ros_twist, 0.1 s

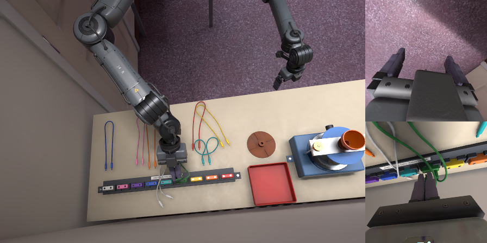R 645 -518 836, 59 -25 -77, 38 92 0, 7. L 445 130 629, 0 0 -100, 0 -100 0, 94. Base. Camera 791 -454 1638, -37 5 -93, 43 89 -12

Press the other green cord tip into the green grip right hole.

right_twist: {linear: {x: -0.003, y: 0.004, z: -0.025}, angular: {x: 0.00, y: 0.00, z: 0.00}}
right_gripper: {position: 0.000}
left_twist: {linear: {x: 0.000, y: 0.000, z: 0.000}, angular: {x: 0.00, y: 0.00, z: 0.00}}
left_gripper: {position: 0.094}
cmd_vel: {linear: {x: 0.000, y: 0.000}, angular: {z: 0.00}}
